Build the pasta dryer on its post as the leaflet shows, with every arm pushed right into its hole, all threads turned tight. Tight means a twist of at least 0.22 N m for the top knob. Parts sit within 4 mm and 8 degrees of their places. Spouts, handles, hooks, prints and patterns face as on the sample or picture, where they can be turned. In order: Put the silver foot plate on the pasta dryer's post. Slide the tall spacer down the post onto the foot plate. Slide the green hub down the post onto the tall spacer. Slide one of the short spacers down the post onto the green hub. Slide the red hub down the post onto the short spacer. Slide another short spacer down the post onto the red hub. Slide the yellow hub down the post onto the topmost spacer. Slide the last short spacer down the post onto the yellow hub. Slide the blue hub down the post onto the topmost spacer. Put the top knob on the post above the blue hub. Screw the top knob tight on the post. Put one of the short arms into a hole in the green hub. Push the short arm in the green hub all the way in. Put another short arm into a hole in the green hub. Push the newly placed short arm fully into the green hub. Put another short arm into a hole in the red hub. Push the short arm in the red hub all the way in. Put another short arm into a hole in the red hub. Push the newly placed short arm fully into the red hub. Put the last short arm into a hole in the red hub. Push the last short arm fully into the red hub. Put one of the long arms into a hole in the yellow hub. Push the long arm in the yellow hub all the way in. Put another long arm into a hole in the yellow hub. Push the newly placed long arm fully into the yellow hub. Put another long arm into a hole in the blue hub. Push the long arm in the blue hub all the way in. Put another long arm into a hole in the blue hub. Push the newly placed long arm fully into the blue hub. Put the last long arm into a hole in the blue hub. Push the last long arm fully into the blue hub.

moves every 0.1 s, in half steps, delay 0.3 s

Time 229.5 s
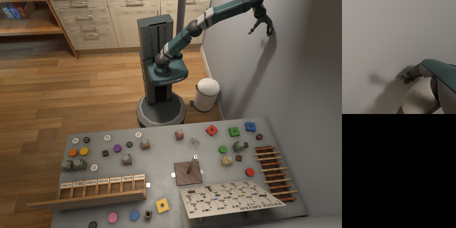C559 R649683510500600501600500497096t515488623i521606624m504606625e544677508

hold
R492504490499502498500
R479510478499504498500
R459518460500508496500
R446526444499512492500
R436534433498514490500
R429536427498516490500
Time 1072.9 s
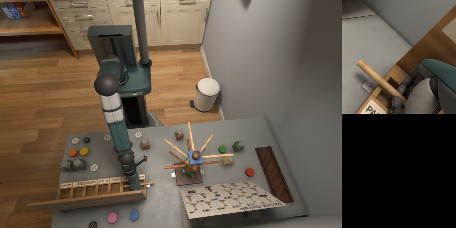C559 R463771293504600507515506401001t519535605i518557608m507544566e441645367

Rt500496502i500503500
Rt500495501i499505500
hold
Rt500499499i499504500m500500501
hold
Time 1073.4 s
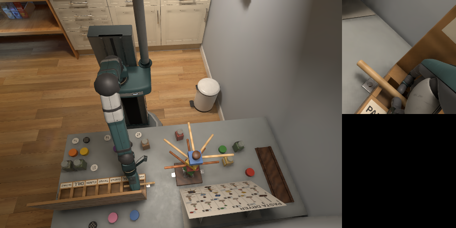C559 R463771293504600507515506401003t519534605i518559608m507544566e441645367

Ri500502499
Ri500502500
Ri500501500
Rm500499503
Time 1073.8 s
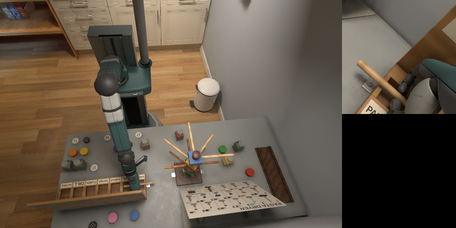C559 R463772293504600507515506401009t519530605i518564608m507544567e441645367

Ri500499500
R500496500
R498484501
R499470503m500500501
R498462511t499500501m500500503
R498462522
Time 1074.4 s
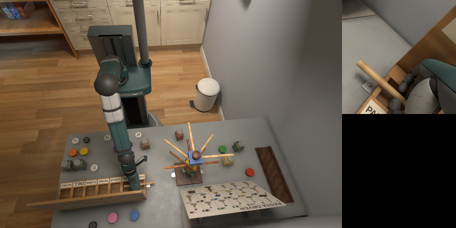C559 R463771293504600507515506401008t519530605i518564608m507543570e441645367

R499466524m500500503
R499474520
R498484511
hold
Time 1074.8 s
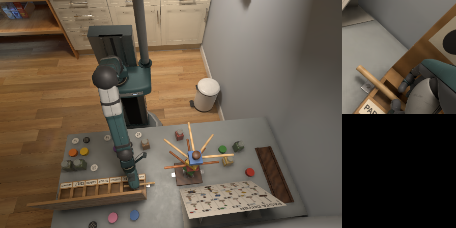C559 R462764296504600507515506401008t518530606i518564608m507543573e441639370

hold
hold
R481496501500504500500
R458490501500508500500
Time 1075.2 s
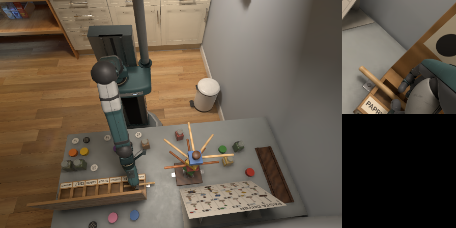C559 R462761298504600507515506401008t518530606i518564608m507543574e440636373

R432482501500514500500
R413480501502516499500
R398476503500520500500
R391474508500522500500
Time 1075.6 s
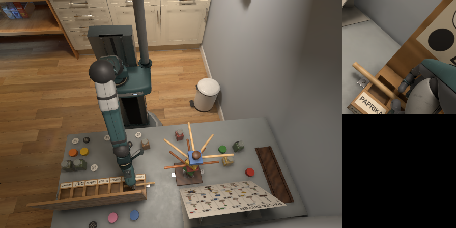C559 R457760299505600507511506401008t518530606i518564608m507543574e438635374

R391470516500522500500
R390470525501522502500
R393470533501520502500
R394470537501522502500
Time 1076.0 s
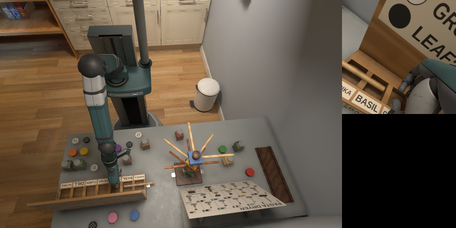C559 R437755300506600506497506400008t518530606i518564608m507543574e429630377

R396468542500522500500
R398468546500522500500
R398468548501522502500
R398468548503524501500
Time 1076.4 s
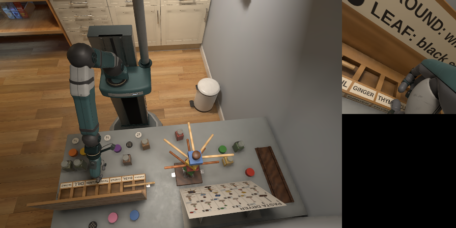C559 R416748306507600505481506402008t518530606i518564608m507543574e420624383

R398468548502524499500
R398470548500524500500
R397470550501524502500
R396468548501524502500
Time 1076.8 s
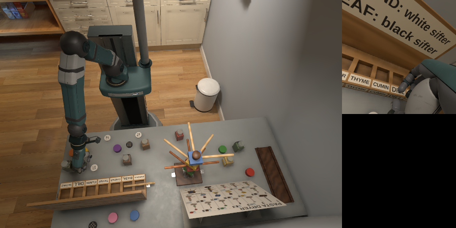C559 R396742316508600504466507406008t518530606i518564608m507543574e413618392

R396468548500526500500
R399470550500526500500
R407470547500522500500
R415474541501520502500
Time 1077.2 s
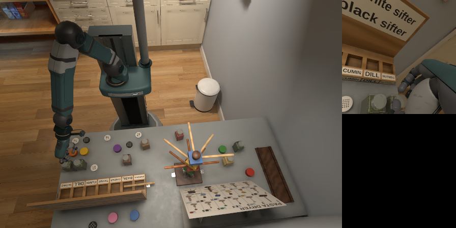C559 R376735325508600503450507414008t518530606i518564608m507543574e408614401

R433480532501516502500
R449486524500512500500
R472492515
hold
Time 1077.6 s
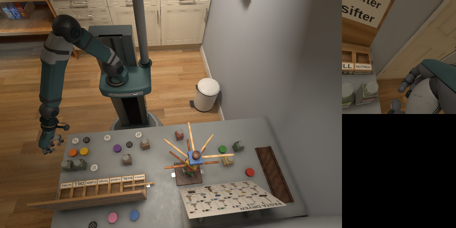C559 R359730334508600501437506423008t518530606i518564608m507543574e405612407

hold
hold
hold
Rt500497504i499504506m499500504
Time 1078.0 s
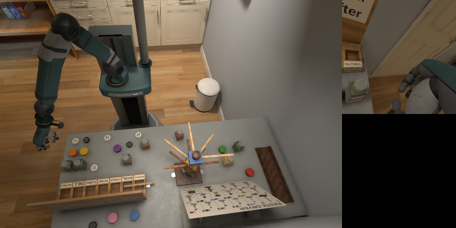C559 R354728336508600501434506425008t518530606i518564608m507543574e404612409

Rt500486514i498517515m499502520
Rt501474518i499531517m498522542
Rt499465512i501534509m498555545
Rt499471504i502523501m498554530
Rt497483499i504510499m500538510
Rt498492498i503504499m500517499
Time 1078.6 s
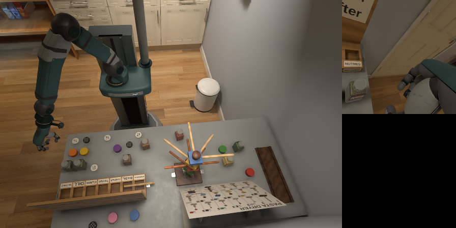C559 R354728336508600501434506425031t518518620i516581623m505545596e403612409

Ri503502500m501510499
hold
hold
hold
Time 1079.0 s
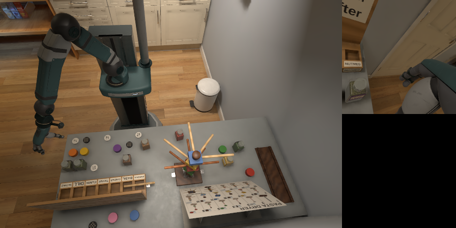C559 R354728336508600501434506425096t516489623i519605624m504600626e403612409

hold
B500500505
B500500515
B500500527
R502500499 B500500539
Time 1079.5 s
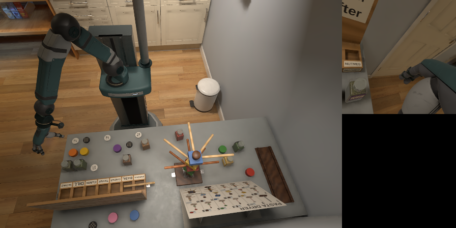C559 R354728336508600501434506425096t515488623i521606624m504606625e403612409

B500500550
B500500560
B500500567
R502500499 B500500573
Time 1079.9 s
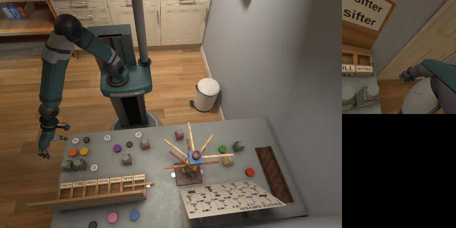C559 R364728331508600502440506420096t515488623i521606624m504606625e406612408

B500500579
B500500583
B500500584
B500500583
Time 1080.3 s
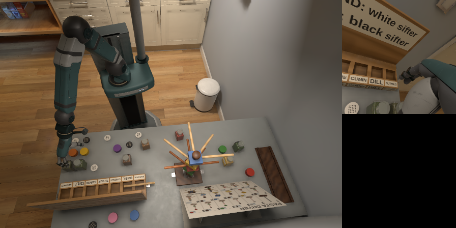C559 R389728321508600503457506410096t515488623i521606624m504606625e415612406

B500500580
B500500577
B500500571
B500500565
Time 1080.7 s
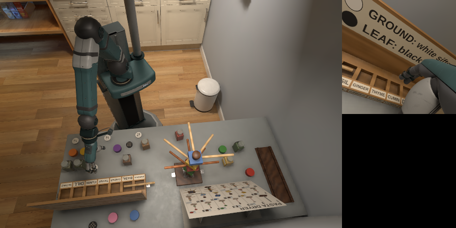C559 R421728317507600505479506402096t515488623i521606624m504606625e426612405

B500500556
B500500546
R500500500 B500500534
R497500499 B500500523
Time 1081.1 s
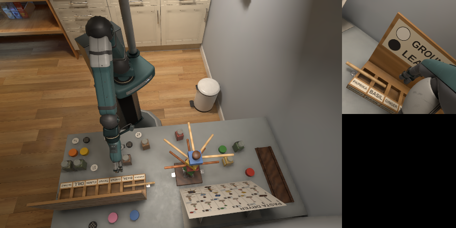C559 R448728319505600506499506400096t515488623i521606624m504606625e436612406

B500500511
hold
hold
R500500500500500500500 B500500500
